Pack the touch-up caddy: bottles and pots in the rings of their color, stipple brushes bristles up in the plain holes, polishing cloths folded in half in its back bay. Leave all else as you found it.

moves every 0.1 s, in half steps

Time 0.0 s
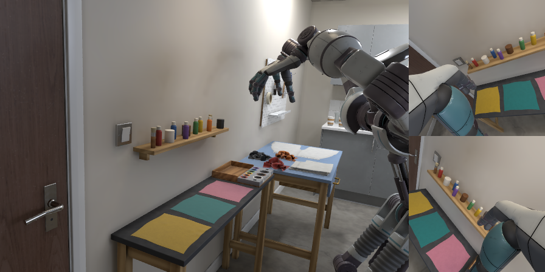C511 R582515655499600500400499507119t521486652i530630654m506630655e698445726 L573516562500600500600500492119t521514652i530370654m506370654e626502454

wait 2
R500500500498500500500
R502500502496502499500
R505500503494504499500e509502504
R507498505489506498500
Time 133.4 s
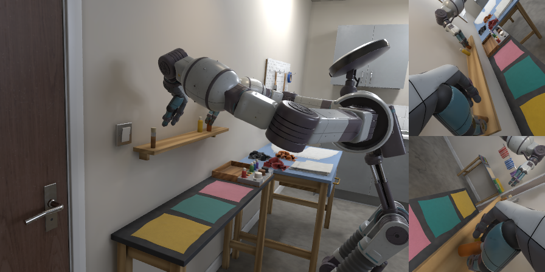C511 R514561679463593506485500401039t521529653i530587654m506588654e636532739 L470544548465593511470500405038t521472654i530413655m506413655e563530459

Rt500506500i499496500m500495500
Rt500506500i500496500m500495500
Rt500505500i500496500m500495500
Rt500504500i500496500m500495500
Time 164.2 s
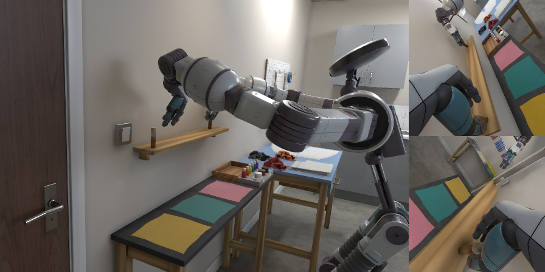C511 R515560698465593513466500406034t521531653i530585654m506585654e645529744 L470544548465593511470500405038t521472654i530413655m506413655e563530459

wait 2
R500500500
Rt500501500m500498500
R497502500t500504500i500497500m500495500
R496502501
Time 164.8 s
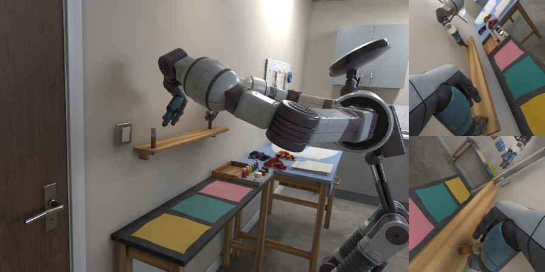C511 R515560698465593513466500406031t522532653i530584654m506583654e645529744 L470544548465593511470500405038t521472654i530413655m506413655e563530459

Rt500504500i500497500m500495500
Rt500503500i500497500m500495500
Rt500503500i500497500m500495500
Rt500503500i500497500m500495500
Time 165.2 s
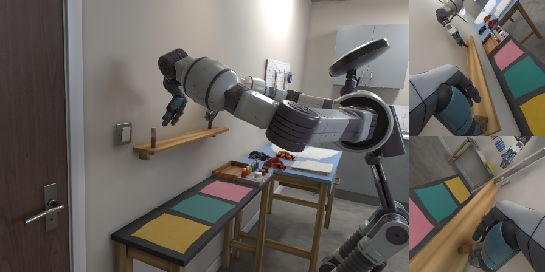C511 R514560698465593513466500406022t522537653i530580654m506577654e645529744 L470544548465593511470500405038t521472654i530413655m506413655e563530459

Rt500503500i500497500m500495500
Rt500503500i500497500m500495500
Rt499503500i500496500m500495500
Rt499499500m500500499
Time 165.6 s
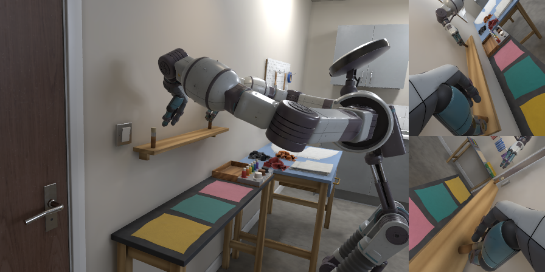C511 R514560698465593513466500406015t522539653i530577654m506572655e645529744 L470544548465593511470500405038t521472654i530413655m506413655e563530459

Ri500496500m500501499
Ri500496500
Rt500501500i500501500
Rt501506499i500500499m500499500
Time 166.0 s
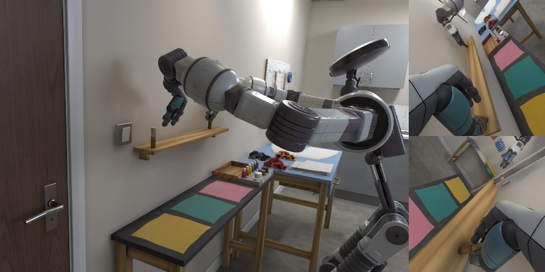C511 R515560698465593513466500406016t521537653i530574654m506573654e645529744 L470544548465593511470500405038t521472654i530413655m506413655e563530459

Rt501508498i500499499m500498499
Rt501505499
Rt500505499i500496499m500497499
Rt500505499
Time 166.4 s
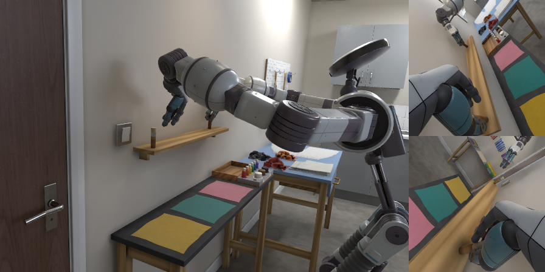C511 R515560698465593513466500406013t522540653i530574654m506573654e645529744 L470544548465593511470500405038t521472654i530413655m506413655e563530459

R500498500t500506498i500495499
R502492499t500507498m500497499
R503482498
R509470496
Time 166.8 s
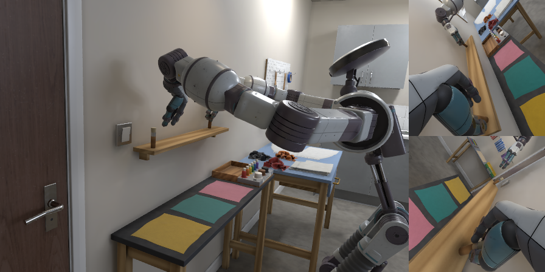C511 R515558698465593513466500406012t522541653i530574654m506572654e645528744 L470544548465593511470500405038t521472654i530413655m506413655e563530459

R517464493
R530472491500502500500
R542484490500506500500e536486516
R556494489500508500500e549486521
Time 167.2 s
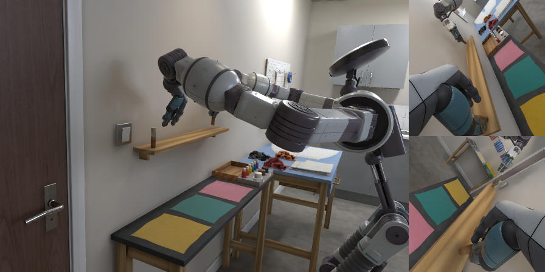C511 R520553696465593514464500407012t522541653i530574654m506572654e649526746 L470544548465593511470500405038t521472654i530413655m506413655e563530459

R570496487499508498500t500508498i499495498m501497499
R584500484499510498500t501509498i499494498m501496499
R594502484499512498500t501510498
R600508492497516500500i500494498e593498527
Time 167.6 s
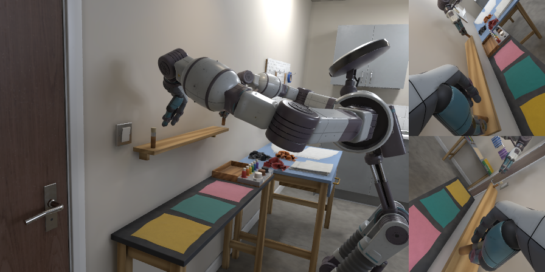C511 R537553693466593516458500409012t522541653i529573654m506572654e664525751 L470544548465593511470500405038t521472654i530413655m506413655e563530459

R600516502497520500500m500496498e605498526
R594530519499524498500
R586538532499526498500
R575548547499528498500
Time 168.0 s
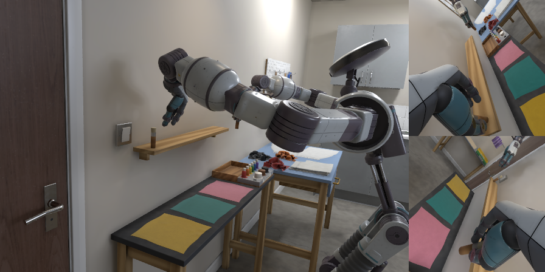C511 R556558696469593521443500418012t522541653i530573654m506572654e685526755 L470544548465593512470500405038t521472654i530413655m506413655e563530459

R567552556497530500500
R563556561498530497500
R561554562498530497500e588514499
R559554561499532498500e588512496
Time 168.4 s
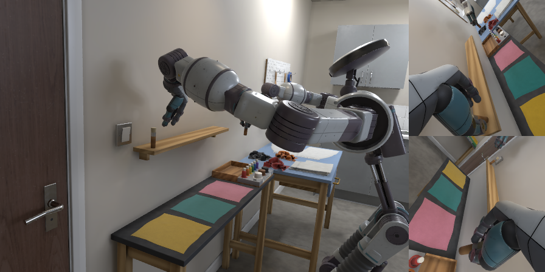C511 R570569709475593526427499432012t522541653i530573654m506572654e705531756 L470544548465593511470500405038t521472654i530413655m506413655e563530459

R559554561500532500500
R560556560500530500500
R559554561499530498500
R560554563499532498500
